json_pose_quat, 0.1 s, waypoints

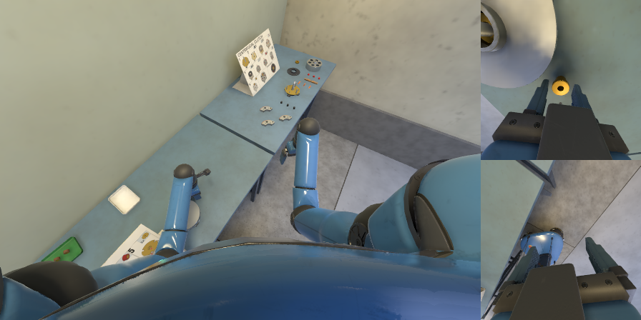R 474 -324 179, 0 0 -100, 0 -100 0, 94. L 439 156 42, 0 0 -100, 96 27 0, 47. Base. Camera 96 -11 895, 50 -8 -86, -17 -99 0
{"right": {"position": [0.474, -0.324, 0.179], "rotation": [0.000, 1.000, 0.000, 0.001], "gripper": 0.094}, "left": {"position": [0.439, 0.156, 0.042], "rotation": [0.001, 0.604, 0.797, 0.000], "gripper": 0.047}, "base": [0.000, 0.000, 0.000]}

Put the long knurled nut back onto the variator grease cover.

{"right": {"position": [0.475, -0.324, 0.179]}, "left": {"position": [0.439, 0.156, 0.030], "rotation": [0.002, 0.606, 0.796, -0.001]}}
